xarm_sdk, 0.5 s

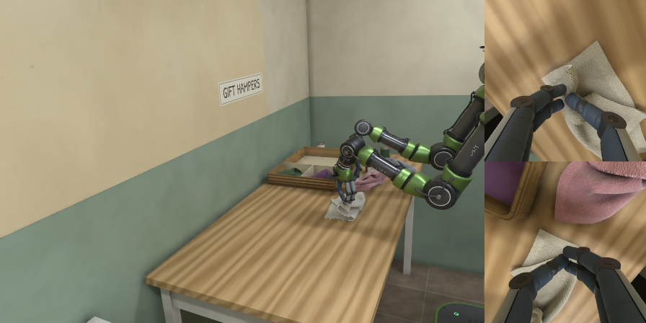R 615 -129 870, -9 -5 -99, -85 -52 10, 0, tips 0 -4 145, 12 5 146, -12 4 146. L 586 100 855, -11 8 -99, 80 -59 -14, 0, tips 0 9 145, 12 -6 147, -12 -8 147. Base. Camera 225 1556 1500, 47 -83 -29, -88 -47 -8
right.set_servo_cartesian([614.6, -129.4, 870.0, 174.2, -0.1, -58.3])
right.set_gripper_position(0)
right.move_thumb(0.0, -4.0, 144.6)
right.move_index(11.5, 5.4, 146.1)
right.move_middle(-11.5, 4.3, 146.2)
left.set_servo_cartesian([585.8, 100.0, 854.9, -172.0, -0.1, 53.7])
left.set_gripper_position(0)
left.move_thumb(0.0, 9.2, 145.1)
left.move_index(11.5, -6.3, 147.1)
left.move_middle(-11.5, -7.7, 146.7)
base.move(0.0, 0.0, 0.0)

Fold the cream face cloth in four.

right.set_servo_cartesian([629.0, -98.1, 867.3, 174.6, -0.2, -59.1])
right.set_gripper_position(274)
right.move_thumb(0.0, -30.9, 145.3)
right.move_index(11.5, 29.0, 146.7)
right.move_middle(-11.5, 28.7, 146.6)
left.set_servo_cartesian([585.8, 99.6, 855.1, -172.0, -0.1, 53.7])
left.move_thumb(0.0, -7.2, 136.9)
left.move_index(11.5, 7.2, 140.6)
left.move_middle(-11.5, 5.4, 140.5)
